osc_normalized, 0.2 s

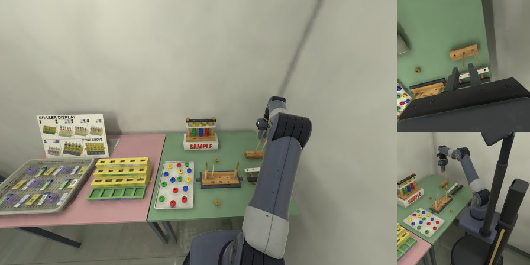R 617 -261 190, 0 1 -100, 1 -100 -1, 25. Base. Camera 26 150 739, 76 -3 -65, -3 -100 0

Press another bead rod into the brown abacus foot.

[0.001, 0.003, -0.002, 0.000, 0.000, 0.000, 0.55, 0.000, 0.000, 0.000]
